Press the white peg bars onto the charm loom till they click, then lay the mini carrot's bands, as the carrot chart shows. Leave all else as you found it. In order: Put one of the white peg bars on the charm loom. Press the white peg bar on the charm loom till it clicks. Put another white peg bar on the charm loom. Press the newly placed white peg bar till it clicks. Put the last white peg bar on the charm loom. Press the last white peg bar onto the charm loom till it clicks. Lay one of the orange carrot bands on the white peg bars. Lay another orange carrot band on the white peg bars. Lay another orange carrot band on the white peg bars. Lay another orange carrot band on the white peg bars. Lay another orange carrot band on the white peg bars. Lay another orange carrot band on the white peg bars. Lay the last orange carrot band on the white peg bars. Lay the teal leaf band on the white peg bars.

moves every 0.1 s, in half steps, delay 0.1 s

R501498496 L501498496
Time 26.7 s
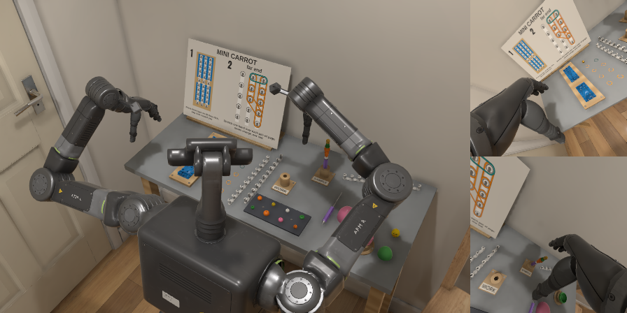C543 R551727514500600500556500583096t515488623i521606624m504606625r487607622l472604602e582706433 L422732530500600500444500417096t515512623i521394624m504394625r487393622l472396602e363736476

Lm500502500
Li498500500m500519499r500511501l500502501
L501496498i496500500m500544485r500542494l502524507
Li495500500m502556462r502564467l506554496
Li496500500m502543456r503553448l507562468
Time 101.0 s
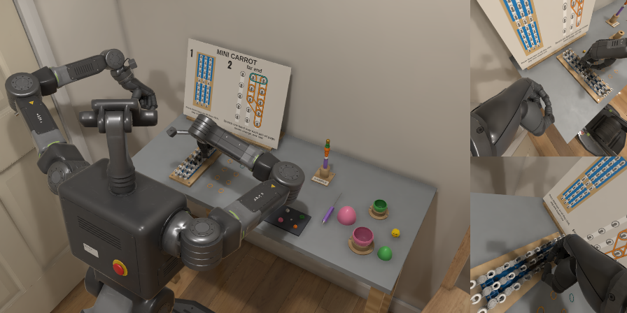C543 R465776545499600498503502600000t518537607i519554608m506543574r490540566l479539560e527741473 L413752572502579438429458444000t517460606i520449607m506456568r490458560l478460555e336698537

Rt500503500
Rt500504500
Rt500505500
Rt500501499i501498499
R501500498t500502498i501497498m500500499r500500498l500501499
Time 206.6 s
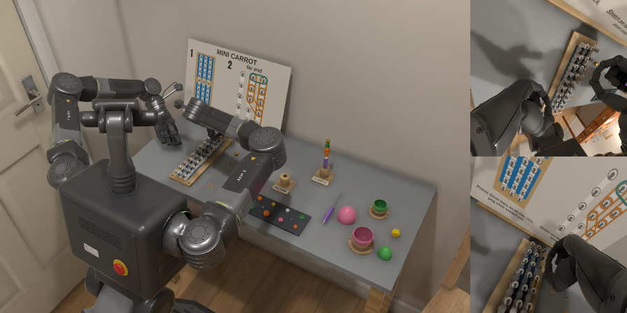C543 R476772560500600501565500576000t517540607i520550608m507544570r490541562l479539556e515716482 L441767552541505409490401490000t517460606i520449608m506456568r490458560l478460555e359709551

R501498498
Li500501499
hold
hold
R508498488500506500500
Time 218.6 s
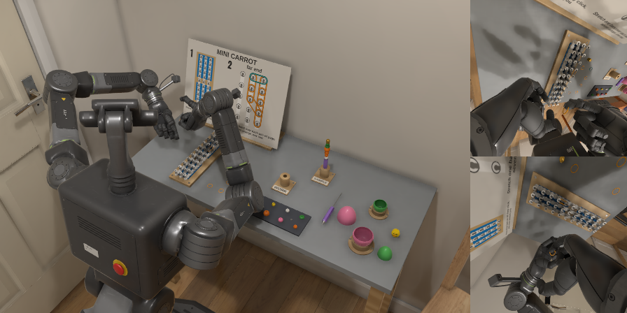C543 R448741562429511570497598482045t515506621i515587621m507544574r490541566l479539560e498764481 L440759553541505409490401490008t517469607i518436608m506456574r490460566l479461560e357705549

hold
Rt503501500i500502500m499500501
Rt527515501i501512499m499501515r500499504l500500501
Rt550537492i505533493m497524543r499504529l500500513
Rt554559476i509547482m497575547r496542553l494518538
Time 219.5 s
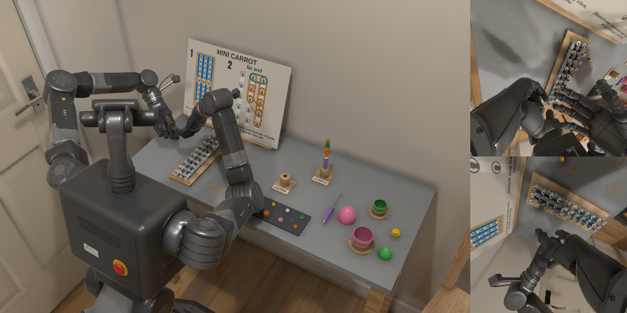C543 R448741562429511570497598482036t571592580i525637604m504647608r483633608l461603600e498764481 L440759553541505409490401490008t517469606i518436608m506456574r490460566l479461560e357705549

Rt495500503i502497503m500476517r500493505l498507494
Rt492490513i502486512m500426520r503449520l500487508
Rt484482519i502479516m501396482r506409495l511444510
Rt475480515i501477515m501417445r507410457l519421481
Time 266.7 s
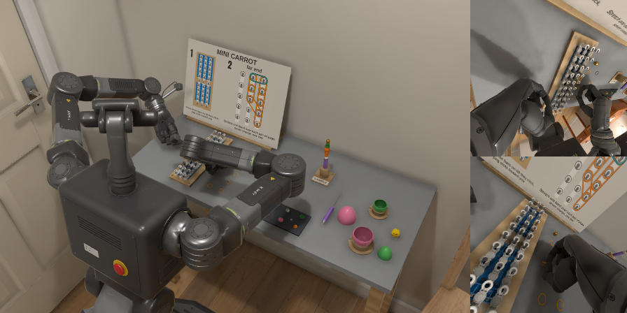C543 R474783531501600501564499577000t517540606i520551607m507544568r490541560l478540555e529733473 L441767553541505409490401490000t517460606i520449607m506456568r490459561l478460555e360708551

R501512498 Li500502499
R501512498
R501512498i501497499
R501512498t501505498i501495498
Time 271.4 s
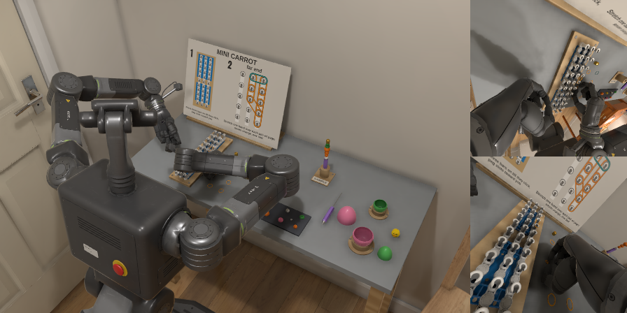C543 R474786531511599512566483573003t517534605i518561608m507543574r490541566l479539560e525736475 L441767553541505409490401490000t517460606i520449607m506456568r490459561l478460555e360708551

Rt500501501i500497500
Rt500500501i500498499
Rt501505498i501494497m500500498r500500498l500500498
Rt501511495i502490494m500500497r500500497
Rt501513494i502489494m500500497l501500497
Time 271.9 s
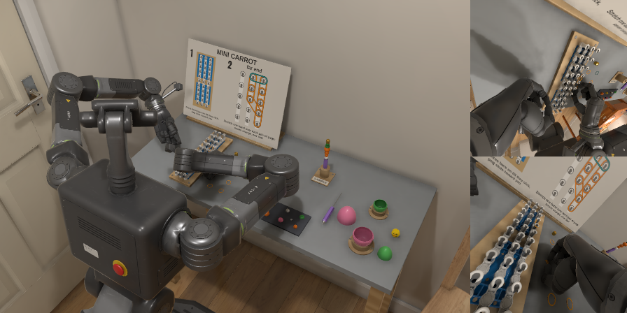C543 R474786531511599512566483573001t517535605i518558607m507543574r490541566l478539559e525736476 L441767553541505409490401490000t517460606i520449607m506456568r490459561l478460555e360708551

Rt501509496i501492497m500500497r500500497l501501497
Rt500503499i500497500m500500497r500500497
Rt500502500i500498501m500500497l501500498
Rt500502500m500500497r500500497l500500498
Rt500501501i500499501m500500497l500500498
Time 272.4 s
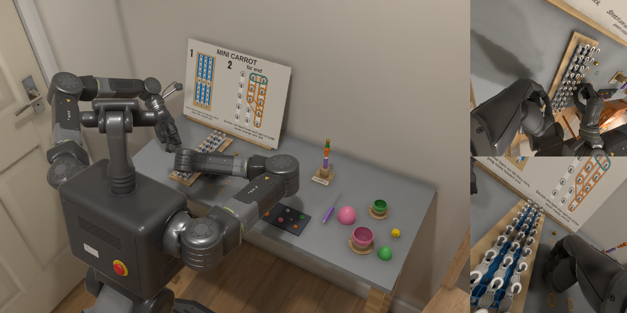C543 R474787531512599512566483573000t518540604i519553606m507543569r490541561l479540555e525736476 L441767553541505409490401490000t517460606i520449607m506456568r490459561l478460555e360708551

Ri500500501m500500497r500501497l500500498
Rt500500501m500501498r500501499l500501499
Rm500501501r500501501l500500501
Ri500501501m500500503r500500503l500500502
Rt500499501m500500504l500499503
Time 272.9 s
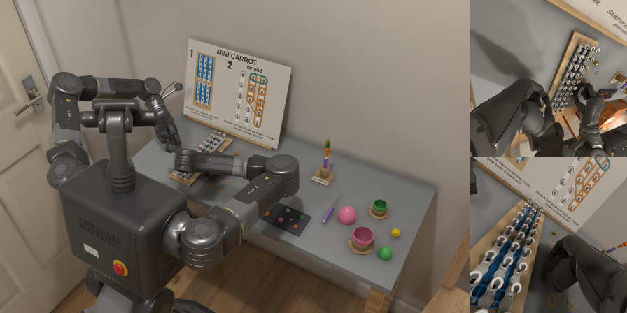C543 R474787531512599512566483573000t518540605i519553607m507544566r490541558l479541553e525736476 L441767553541505409490401490000t517460606i520449607m506456568r490459561l478460555e360708551

Rm499500504r500499503
Rl501499502
Rm500500502r500500502l501500502
R502502499499500502500m500500502r500500502
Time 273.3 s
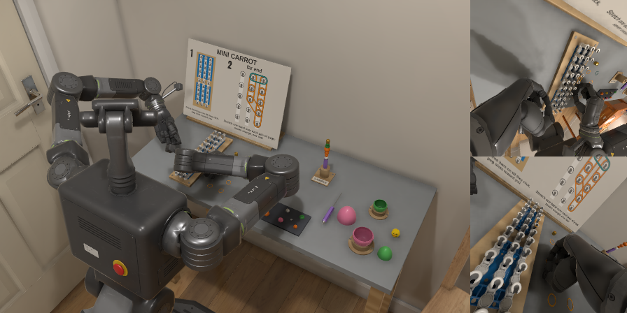C543 R474787531512599512566483573000t518540605i519554607m506544571r491540562l479539556e525736476 L441767553541505409490401490000t517460606i520449607m506456568r490459561l478460555e360708551

R502502499494500507500
R502502499489500511500l500500501
R504504499484500514500m500500501
R504504499484500514500r500500501
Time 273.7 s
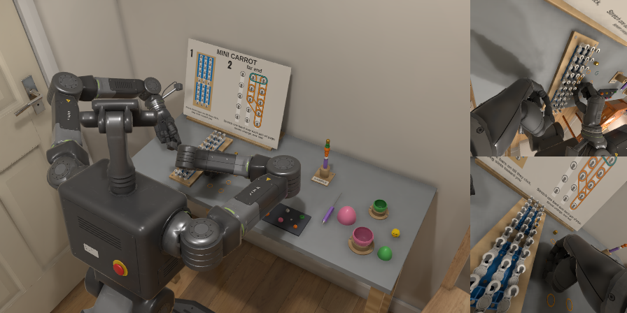C543 R474787531507599508566490574000t518540605i519554607m506544572r491540564l479540558e526736475 L441767553541505409490401490000t517460606i520449607m506456568r490459561l478460555e360708551

R502504499484500514500
R502504499489500511500
hold
hold
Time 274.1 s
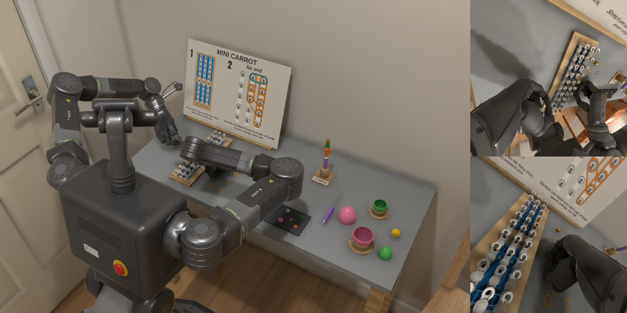C543 R474787531498600499567502574000t518539605i520553606m506544573r491540565l479540558e527737473 L441767553541505409490401490000t517460606i520449607m506456568r490459561l478460555e360708551

hold
R501504498498500499500t500498501i499503502m500500501l500500501
Rt500496501i499505502r499500501
Rt500495501i499507502m500500501
R501504496t500494501i499508502m500500501
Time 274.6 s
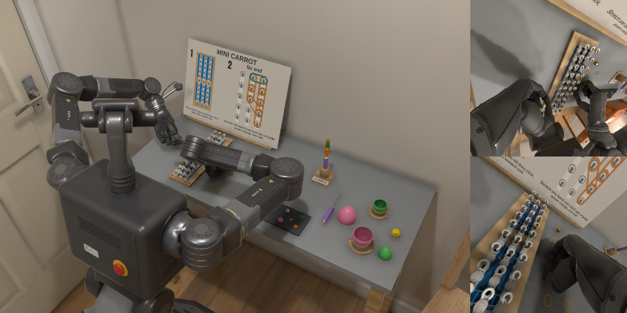C543 R474787531498600498567502574000t518538605i519554606m506544573r490540565l479540559e527737473 L441767553541505409490401490000t517460606i520449607m506456568r490459561l478460555e360708551

Ri498508502
Rt499495501i498507502l500499500
Rt499496502i498507503
hold
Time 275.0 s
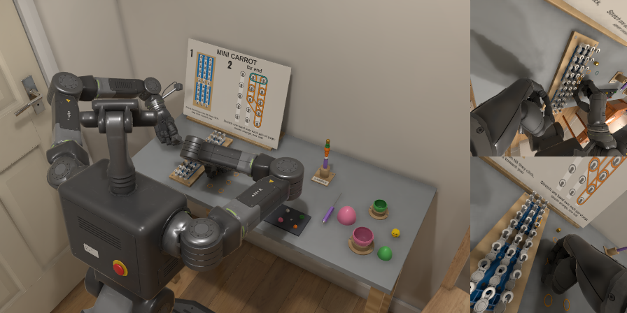C543 R474787531498600498567502574002t518534605i519558606m506544574r490540566l478539559e527737473 L441767553541505409490401490000t517460606i520449607m506456568r490459561l478460555e360708551

Rt500497501i499504502
Rt500501500i500500501m500500499r500500499
Rt500504499i500497500m500500497r500500497l501500497
Rt501505498i501496499
Rm500500497r500500497l501501497
Rt500502499i500498500m500500497r500500497l501501497
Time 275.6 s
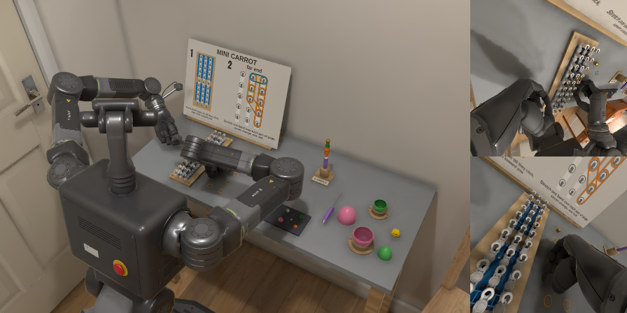C543 R475787531498600498567502574000t518537604i519557605m506544572r490540563l479539557e527737473 L441767553541505409490401490000t517460606i520449607m506456568r490459561l478460555e360708551

Rt500499501i500500502m500500497
Ri499501502m500500497r500500497l500500498
Rm500500497r500501498l500501499
Rm500500499r500501500l500501500
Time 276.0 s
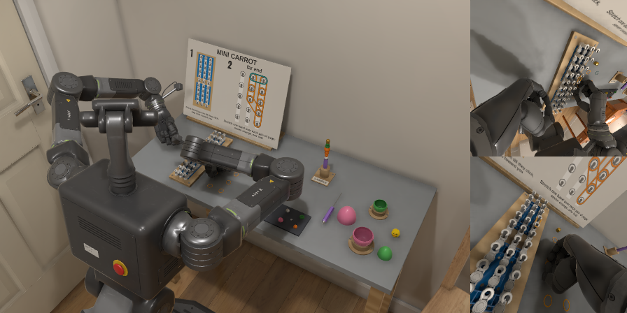C543 R475787531498600498567502574000t518538605i519555605m506544568r490540560l479540554e527737473 L441767553541505409490401490000t517460606i520449607m506456568r490459561l478460555e360708551

Rt500499501i500501502m500500502r500501502l500500502
Rm500500503r500500503
Rt500498501i500502502m500500503l500499503
Ri499502502m500500503r500500502
Rr500500502
R499506498501500498500m500500502l501500501
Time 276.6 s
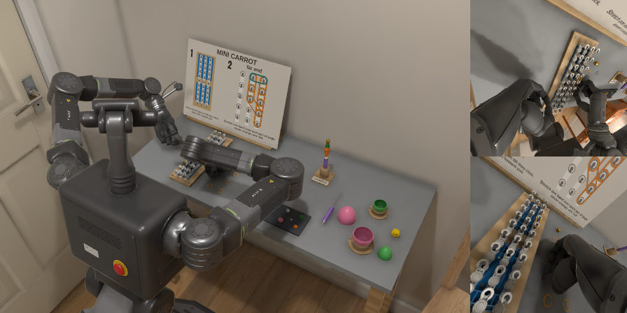C543 R475787531498600498567502574000t518537605i519556606m507544570r490541563l478540557e527737473 L441767553541505409490401490000t517460606i520449607m506456568r490459561l478460555e360708551

R501508496503500497500
R499510496505500497500r500500501l501500501
R499512496505500497500t500499501m500500501
R499512496503500497500
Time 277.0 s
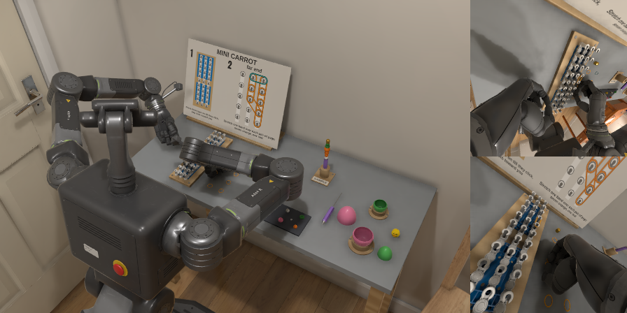C543 R475787531500600500567500574000t518537605i519555606m507543572r490541564l479540558e527737473 L441767553541505409490401490000t517460606i520449607m506456568r490459561l478460555e360708551

hold
hold
R501498498500500500500
hold
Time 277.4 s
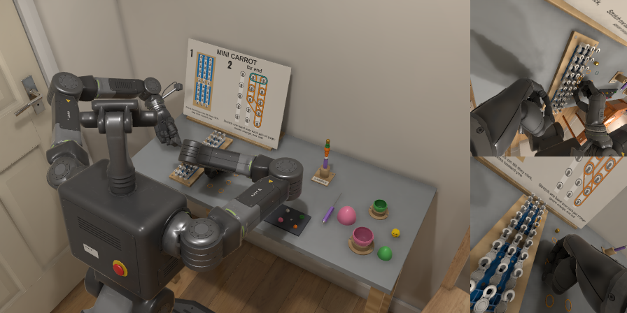C543 R474787531502600503567497574000t518537604i519556606m507543573r490541565l479539558e527737474 L441767553541505409490401490000t517460606i520449607m506456568r490459561l478460555e360708551

hold
hold
hold
R501498498
hold
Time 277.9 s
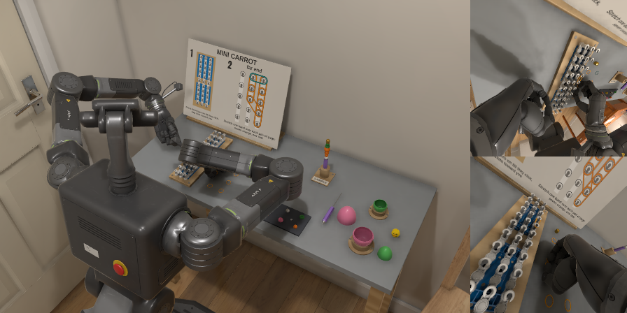C543 R474787531502600503567497574000t518536605i519556607m507543573r490541565l479539558e527737474 L441767553541505409490401490000t517460606i520449607m506456568r490459561l478460555e360708551

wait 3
R501508496t500498501i500502501r500500501l500500501
R501514496498500499500t500496501i499505501m500500501
R501514496t500494502i499507501
Rt500493503i499508502
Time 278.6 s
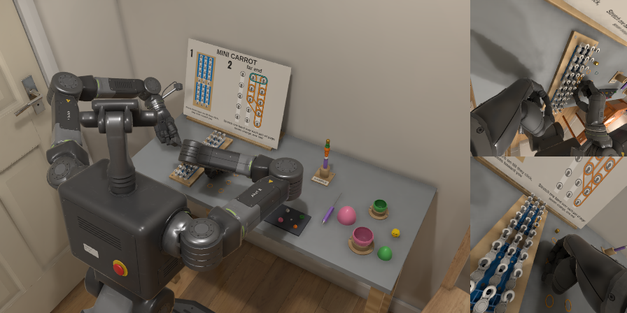C543 R475787531502600503567497574000t518536604i519557606m507543573r490541565l479539559e527737474 L441767553541505409490401490000t517460606i520449607m506456568r490459561l478460555e360708551

Rt500492504i499509503
Rt500491504i498509504
Rt500491504i498509504
Rt500490504
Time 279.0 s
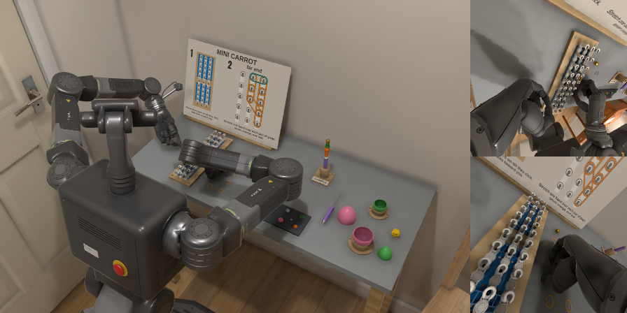C543 R475787531502600503567497574004t517534604i518561605m507543574r490541566l479539559e527737474 L441767553541505409490401490000t517460606i520449607m506456568r490459561l478460555e360708551

Ri498508504
Rt500493504i499506503
R499514496t500497502i500501501
Rt500501501i500497500m500500498r500500498l500500498
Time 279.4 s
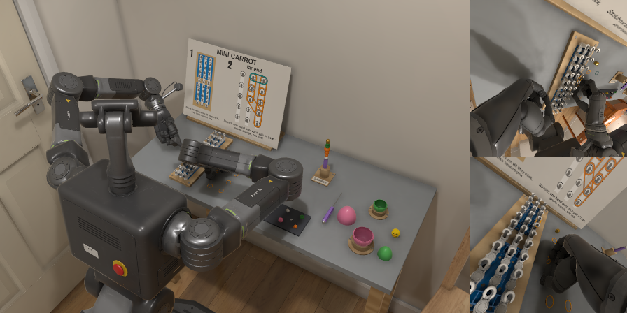C543 R475787531502600503567497574007t517532604i518563606m507543574r490541566l479539559e527737474 L441767553541505409490401490000t517460606i520449607m506456568r490459561l478460555e360708551

Rt501504500i501494499m500500497r500500497
Rt501505500i501493499m500500497l501500497
R502514494m500500497r500500497
Rt500501501i500498501m500500497r500500497l501501498
Rt500499502m500500497l500500498
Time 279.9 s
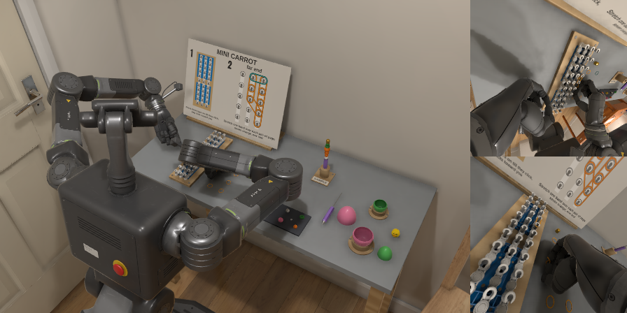C543 R475787531502600503567497574000t518536603i519557604m507543570r490541562l479539556e527737474 L441767553541505409490401490000t517460606i520449607m506456568r490459561l478460555e360708551

Rt500495504i499503504m500500497r500500497l500500498
Rt500496504m499500500r500501500l500500499
Rm500500503r500500502l500500502
Rt500496503m500500504r500500504l500500503
Rt500495503m500500502r500500502
